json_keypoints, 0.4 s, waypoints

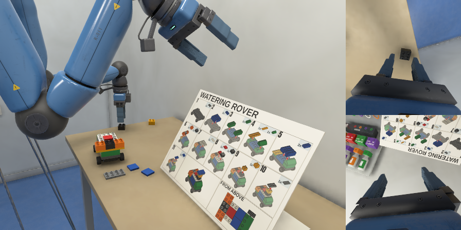R 551 -249 410, 81 -6 -58, -25 86 -44, 94. L 402 353 58, 0 0 -100, 24 97 0, 47. Base. Camera 293 -762 449, 29 90 -32, 95 -30 3
{"right": {"points": [453.4, -241.9, 480.0, 565.1, -298.3, 435.2, 536.7, -199.7, 385.5]}, "left": {"points": [401.7, 353.6, 178.5, 410.2, 385.9, 58.5, 394.4, 320.7, 58.5]}, "base": [0.0, 0.0, 0.000]}

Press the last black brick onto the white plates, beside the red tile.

{"right": {"points": [453.5, -241.8, 480.1, 565.2, -298.1, 435.3, 536.8, -199.5, 385.6]}, "left": {"points": [402.7, 358.9, 155.1, 410.0, 392.0, 35.2, 395.0, 326.5, 35.1]}, "base": [0.0, 0.1, 0.000]}
